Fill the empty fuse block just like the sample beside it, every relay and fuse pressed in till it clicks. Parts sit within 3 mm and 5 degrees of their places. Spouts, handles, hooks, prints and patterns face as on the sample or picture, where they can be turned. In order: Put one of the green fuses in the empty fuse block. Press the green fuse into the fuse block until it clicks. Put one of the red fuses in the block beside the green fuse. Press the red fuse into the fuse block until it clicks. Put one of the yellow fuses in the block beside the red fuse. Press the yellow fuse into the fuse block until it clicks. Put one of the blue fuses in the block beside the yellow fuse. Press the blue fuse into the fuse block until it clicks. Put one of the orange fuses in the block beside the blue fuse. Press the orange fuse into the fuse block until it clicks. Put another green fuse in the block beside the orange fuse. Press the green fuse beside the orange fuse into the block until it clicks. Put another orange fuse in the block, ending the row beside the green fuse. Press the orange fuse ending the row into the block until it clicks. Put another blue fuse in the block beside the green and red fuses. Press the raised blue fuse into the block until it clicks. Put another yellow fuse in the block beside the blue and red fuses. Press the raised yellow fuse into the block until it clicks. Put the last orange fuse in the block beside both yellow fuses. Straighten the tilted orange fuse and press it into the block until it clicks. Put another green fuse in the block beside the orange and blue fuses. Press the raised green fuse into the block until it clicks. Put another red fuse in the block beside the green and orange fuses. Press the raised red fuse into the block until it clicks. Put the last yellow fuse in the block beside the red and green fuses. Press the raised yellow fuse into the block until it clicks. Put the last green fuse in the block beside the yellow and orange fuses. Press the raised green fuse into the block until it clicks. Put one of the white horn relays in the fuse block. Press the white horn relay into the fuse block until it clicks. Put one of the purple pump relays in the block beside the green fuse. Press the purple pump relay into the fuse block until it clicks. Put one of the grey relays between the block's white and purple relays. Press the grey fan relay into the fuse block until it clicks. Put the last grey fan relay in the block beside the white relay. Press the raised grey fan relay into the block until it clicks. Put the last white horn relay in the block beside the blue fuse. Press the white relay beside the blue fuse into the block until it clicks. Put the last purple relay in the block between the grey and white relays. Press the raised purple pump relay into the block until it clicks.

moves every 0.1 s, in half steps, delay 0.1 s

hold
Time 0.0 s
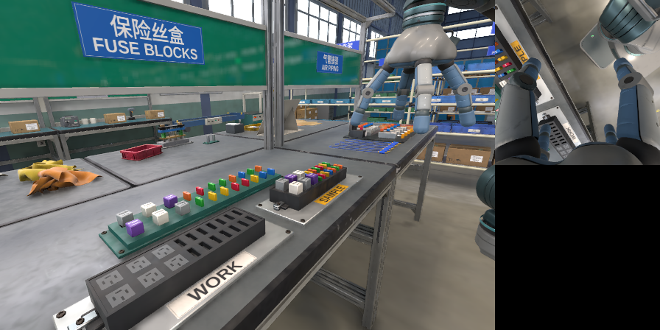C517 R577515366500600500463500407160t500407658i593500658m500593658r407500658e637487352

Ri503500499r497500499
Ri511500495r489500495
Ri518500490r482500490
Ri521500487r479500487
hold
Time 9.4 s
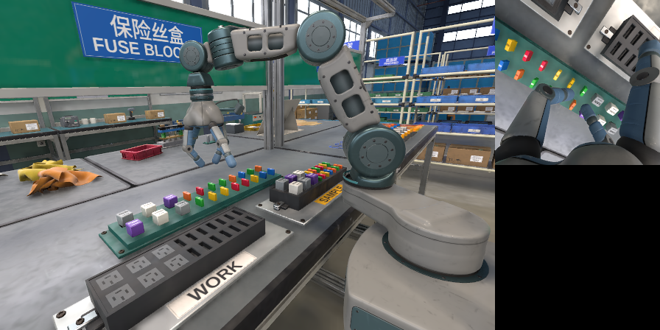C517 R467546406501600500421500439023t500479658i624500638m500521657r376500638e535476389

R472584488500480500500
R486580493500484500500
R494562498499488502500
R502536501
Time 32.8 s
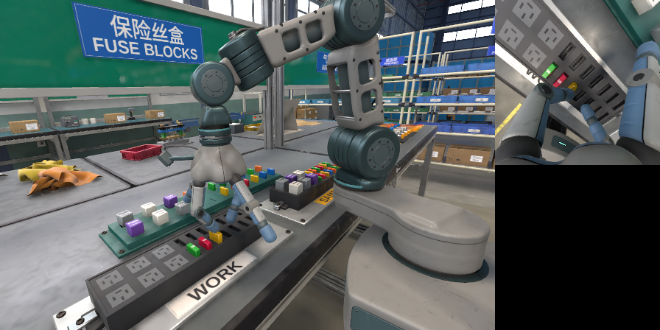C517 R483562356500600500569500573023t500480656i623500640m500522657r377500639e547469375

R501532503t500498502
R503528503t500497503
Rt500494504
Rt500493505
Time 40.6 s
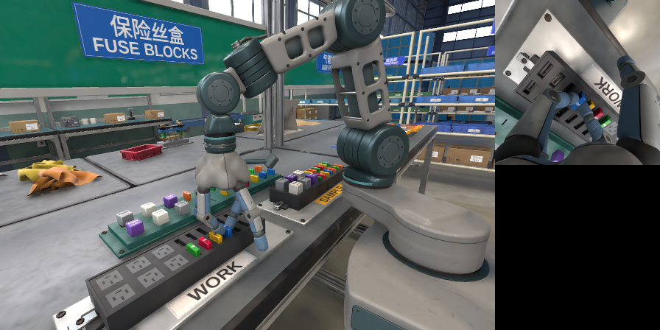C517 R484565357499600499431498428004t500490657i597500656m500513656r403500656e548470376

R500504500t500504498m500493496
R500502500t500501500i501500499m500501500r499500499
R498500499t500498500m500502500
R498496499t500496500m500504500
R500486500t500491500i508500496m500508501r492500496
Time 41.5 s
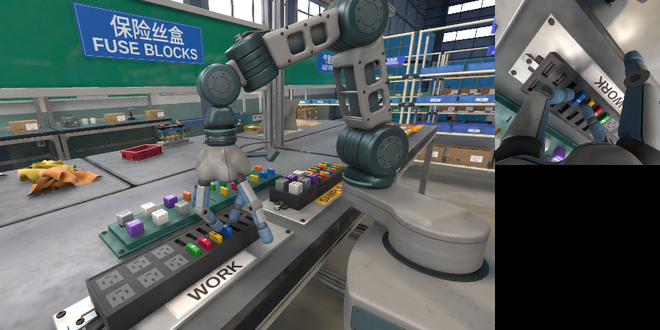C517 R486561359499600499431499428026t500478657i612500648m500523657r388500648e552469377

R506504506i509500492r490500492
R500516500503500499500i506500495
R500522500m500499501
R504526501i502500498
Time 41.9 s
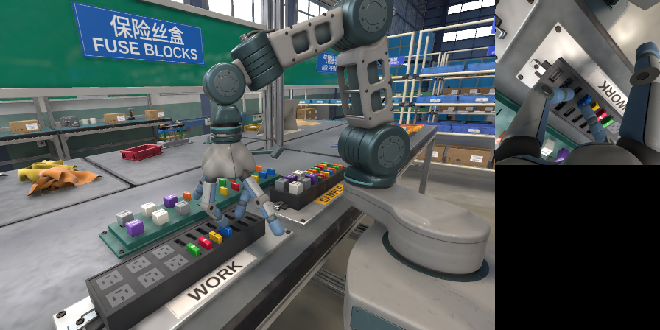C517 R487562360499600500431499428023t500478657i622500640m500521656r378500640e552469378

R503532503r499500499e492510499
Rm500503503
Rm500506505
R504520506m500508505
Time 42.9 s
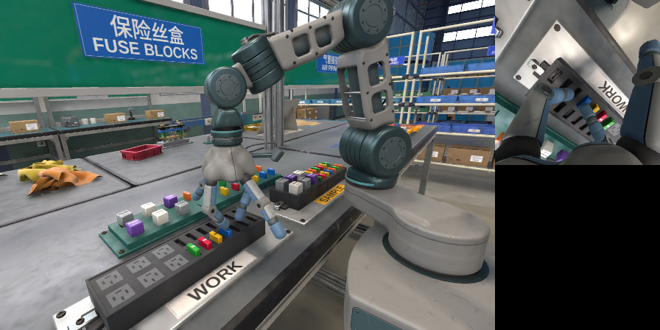C517 R487562361499600500431499428028t500478657i624500638m500525660r376500638e553470378

R456462563m500497498
R443478581m500494496
R435492591500500500500m500494497
R432498594
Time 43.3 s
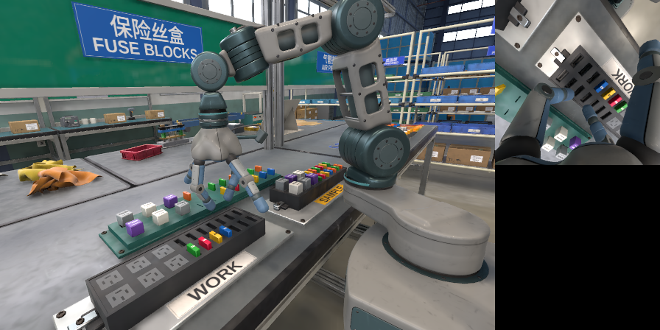C517 R479555373500600500431500428028t500478657i624500638m500525659r376500638e548471380

R432500594m500498499
R434500595e438532531
R434502595
R433504597
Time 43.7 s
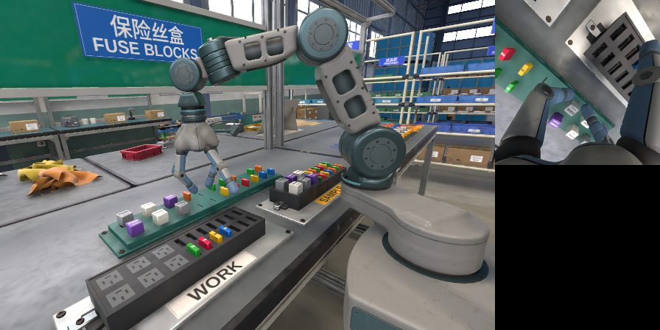C517 R465555393501600499431500427024t500478657i624500638m500522658r376500638e535476385

R436516588
R446532572
R463544550
R480546527
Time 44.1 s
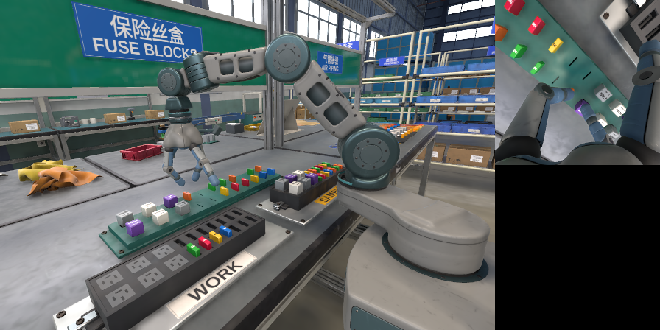C517 R452559413501600499431500427024t500478657i624500638m500521657r376500638e519487394

R491536507
R497518501
R500504500
hold
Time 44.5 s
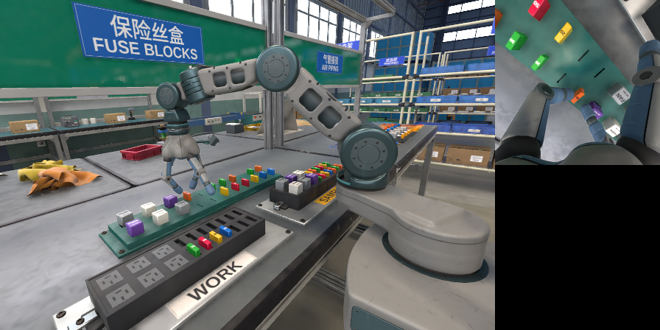C517 R450565415500600500431500427024t500478657i624500638m500521657r376500638e518488394

hold
R500510500t500504500m500495500
R500522500
R500522500t500504500m500495500
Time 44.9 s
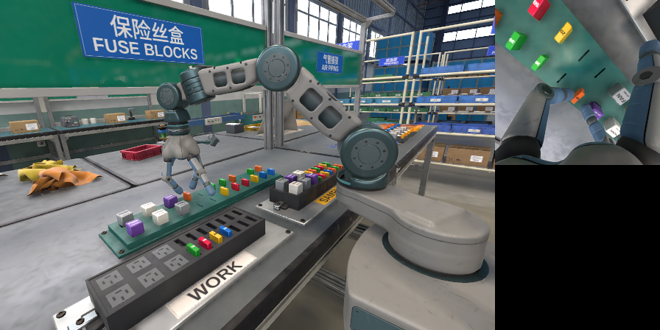C517 R450567415500600500431500427020t500480657i624500638m500519657r376500638e518489394

R500512500t500504500m500495500
Rt500504500m500495500
Rt500504500m500495500
Rt500504500m500495500
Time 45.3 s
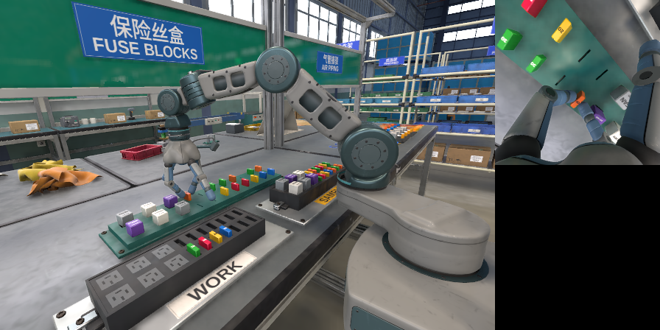C517 R450569415500600500431500428010t500485657i624500638m500514657r376500638e518489395

R500498500t500501500m500499500
R500488500t500503498i499500501m500494496r502500501
R501474498500502500500t500507496i497500503m500488493r507500506
R504460495500514500500t500509495i494500505m500485491
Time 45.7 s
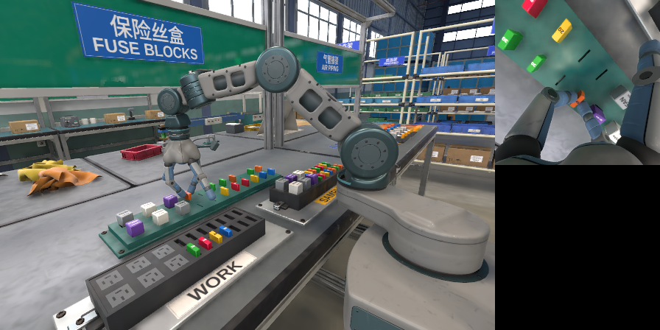C517 R450568415500600500431500428007t500487657i624500638m500512658r377500638e518489394

R508452490500530500500i493500505r507500505
R518454475500556500500t500509495i493500505r507500505
R529462460500578500500i493500505r507500505e534472483
R539474446500592500500i494500504r507500505
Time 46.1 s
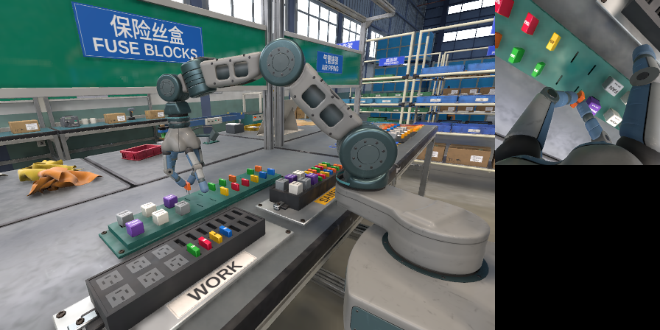C517 R452558411499600500413500452004t500488656i616500644m500511657r386500646e523483391

R547486440498598499500i494500504r507500505
R547494434498600499500i494500504r507500504
R548498432498602499500i495500503r507500504
R550500433498602499500i495500503r508500504
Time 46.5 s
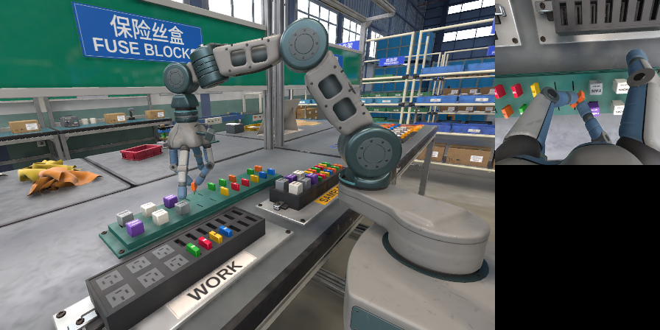C517 R461555400499600500401499512004t500488656i609500649m500511657r393500651e531477387

R550500433498602499500i495500503r507500504
R550500433498600499500
R549500435498600499500i496500502
R549500435498602499500i496500502
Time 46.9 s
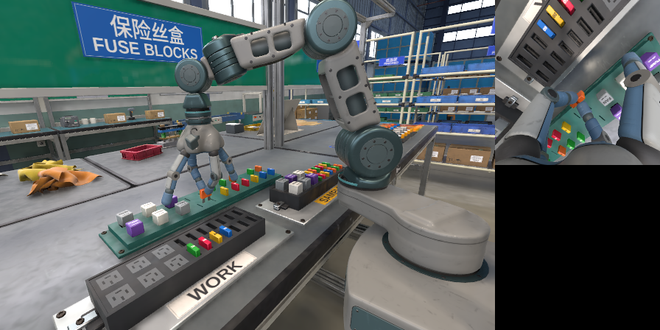C517 R472556384499600500442499582004t500488656i603500652m500511657r402500656e544471381

R549500435498602499500
R548500432498602499500
R547502436498602499500i498500502
R541506445499598497500
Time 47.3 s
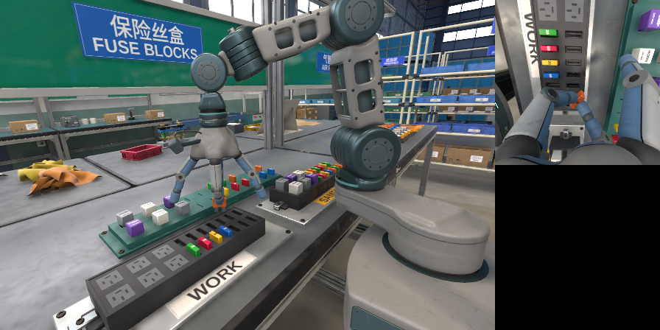C517 R483556370499600500513500599004t500488656i600500654m500511657r402500656e552468378

R533512457499588497500i497500502e516500502
R518516473500568500500
R510516489500544500500
R504510495498522499500
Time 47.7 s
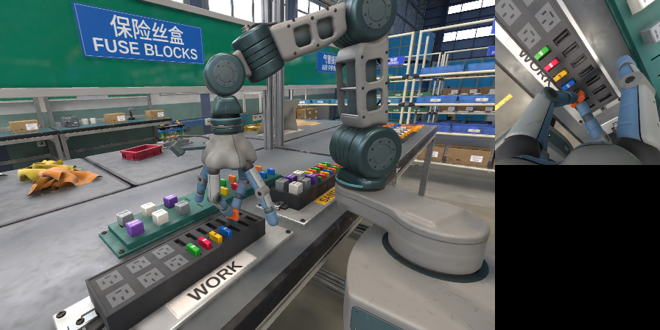C517 R489558362499600501565500576004t500488656i598500656m500511657r402500656e554468377

R501506498
hold
hold
hold
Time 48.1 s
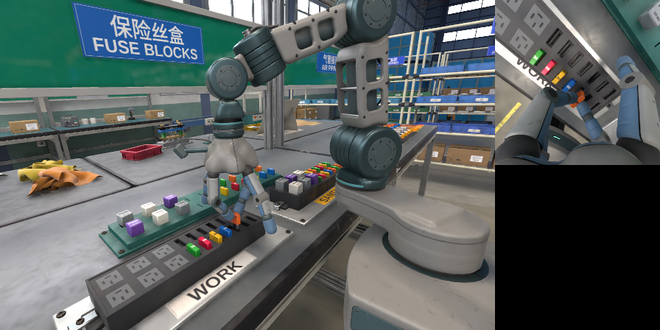C517 R489559361500600500569500572004t500488656i597500656m500511657r402500656e554468378

R499510502
R501522503501498498500
R502528501
R500526500
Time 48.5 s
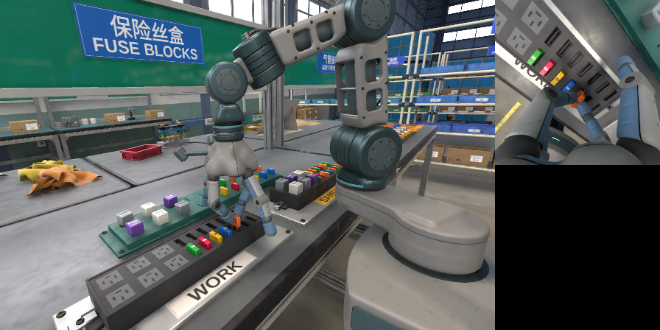C517 R489562362501600500568500573004t500488656i597500656m500511657r402500656e553468377

R500516500
hold
hold
R500502500t500506497m500489494
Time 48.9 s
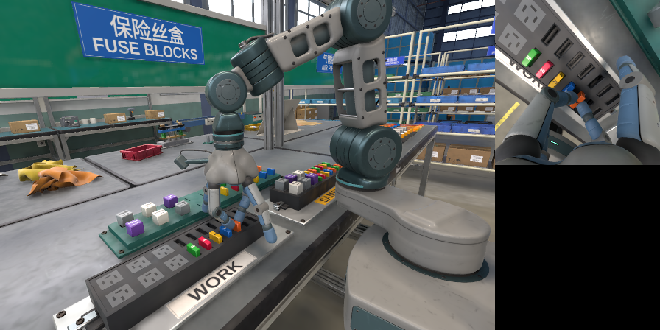C517 R489565362501600500568499573004t500488656i597500656m500511657r402500656e552468377

R500500500t500502499m500496498
R500498500t500499500m500501500
R500494500t500497500m500503500
R501486503t500495500m500505500
R504478506t500492500i513500493m500509500r487500493
R515480516500502500500t500495501i517500490r485500491
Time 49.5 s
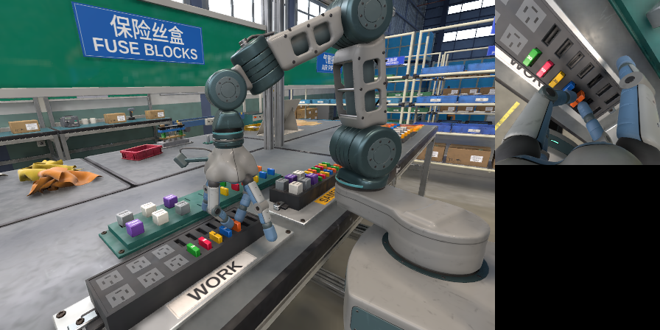C517 R489563362501600500568499573013t500483656i598500656m500515657r402500656e553468377

R523486523499502502500i520500487m500505501r485500491
R517498517i514500490r487500490
R506506506i510500492r488500491
R500516500t500499500i506500495
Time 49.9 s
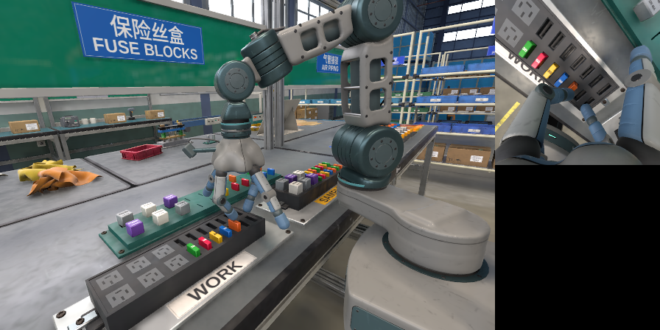C517 R492560365499600500569501572023t500479657i618500644m500522658r385500646e558468379

R500522500r495500496
R501528503i502500498
R501532503
Rt500495503r499500499
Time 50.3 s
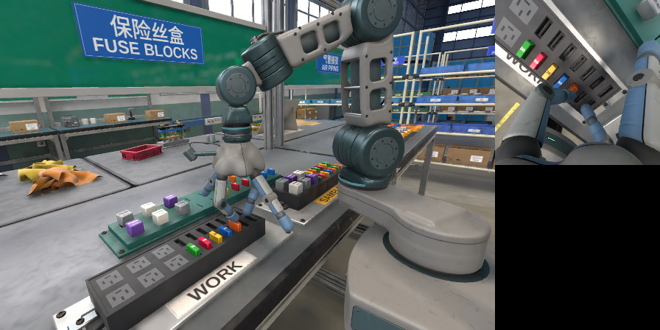C517 R492563365499600499569502573020t500483655i623500639m500522658r377500639e557468379

R505522504t500492505
Rt500491506
Rt500490506
Rt500489506
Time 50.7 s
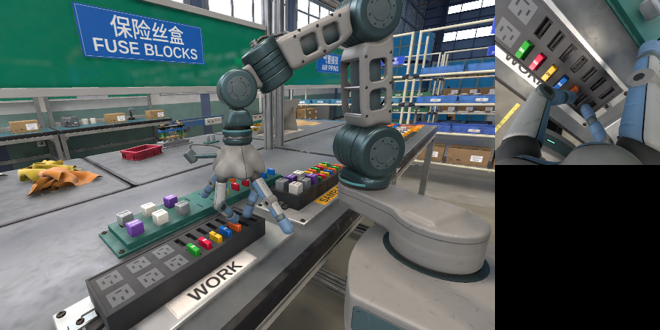C517 R492564365498600499569503573019t500484654i624500639m500522658r376500638e557468379

R503510503t500488506
R502490505t500487507
R496472516t500488506
R486456533t500493502
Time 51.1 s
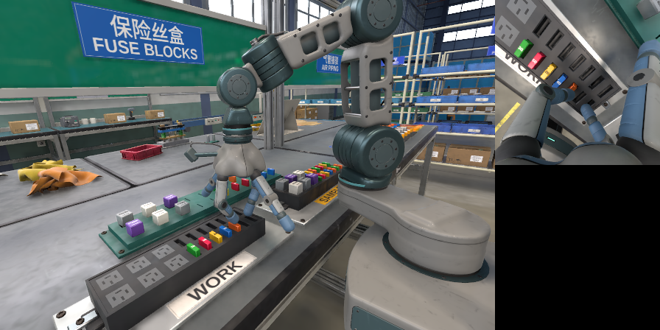C517 R492562366499600499569502572026t500477659i624500639m500522658r376500638e558468379

R476456560t500504498
R466470583t500507496
R460488598t500507497
R458496604
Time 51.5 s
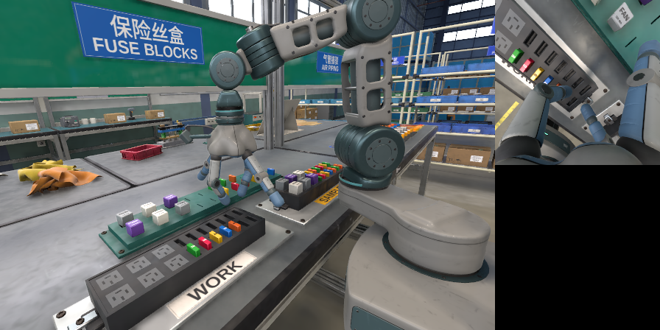C517 R487554380500600499569501573027t500476658i624500639m500522658r376500638e555468381

R461500603
R459500602
R459500602
R459500602
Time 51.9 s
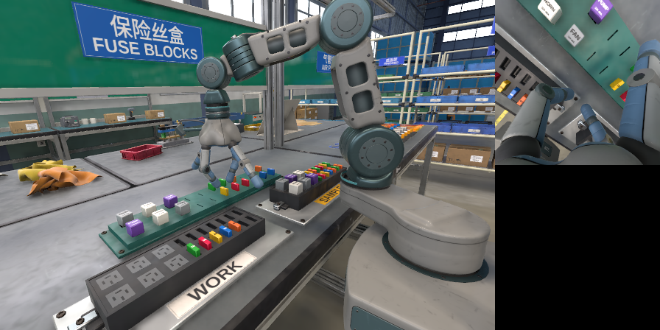C517 R479554399500600499569500573024t500478658i624500638m500522658r376500638e547470386

R459504602
R460508600e450534546
R463520591
R471538575
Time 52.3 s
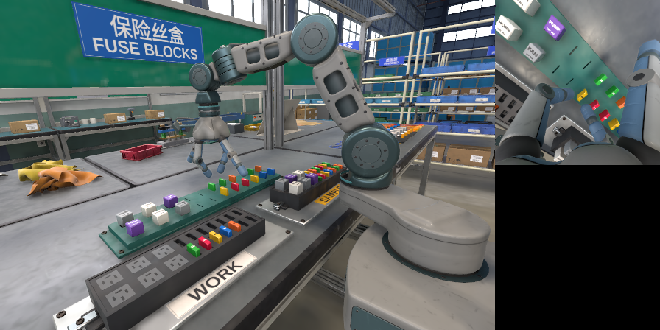C517 R471554421500600499569500573024t500478658i624500638m500522658r376500638e536476394

R479548548
R488548521
R496534505
hold
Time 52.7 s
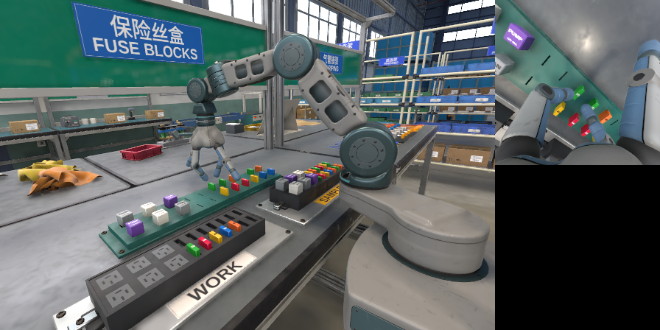C517 R466564432500600499569500573024t500478658i624500638m500522658r376500638e529483401

hold
R500500500
hold
R500502500t500506500m500494500
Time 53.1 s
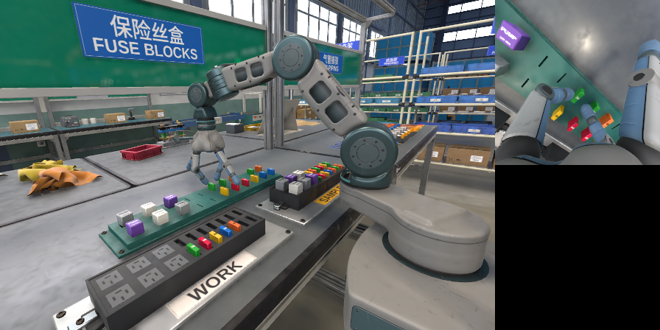C517 R466565432500600500569500573024t500478658i624500638m500522658r376500638e529483401

R500512500
R500520500t500506500m500494500
R500520500t500506500m500494500
R500514500t500506500m500494500
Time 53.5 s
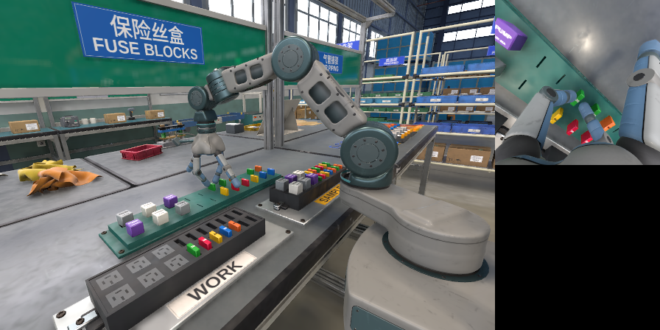C517 R466568432500600500569500573010t500486658i624500638m500515658r376500638e528483401

Rt500506500m500494500
Rt500503499m500496498
R500500500t500506496i498500501m500490494r502500501
R500498500t500509493i495500505m500484490r505500505
R500480500t500510494i493500506m500483490r507500506
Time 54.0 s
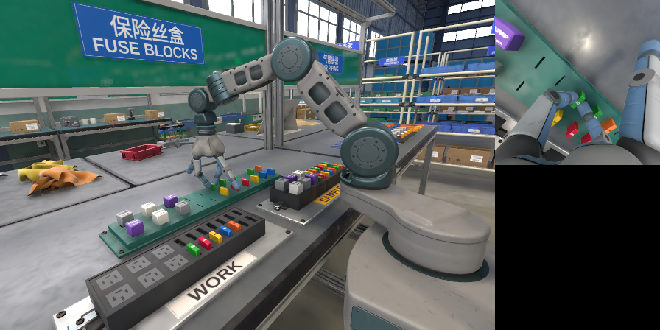C517 R466569432500600500569500573005t500489658i622500639m500513658r377500639e528483401

R501460498i493500505m500484491r507500505
R505448485i493500505m500485491r507500505
R514446467i493500505r507500505
R524456439i493500505r507500505
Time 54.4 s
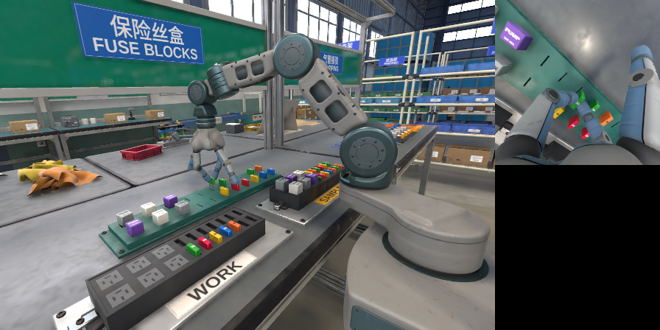C517 R467562431500600500569500572004t500489657i615500645m500512658r385500645e530481400

R534470419i493500505r507500505
R540486408i493500504r507500504
R541496404i493500504r507500504
R542500402i494500503r506500503e552480468
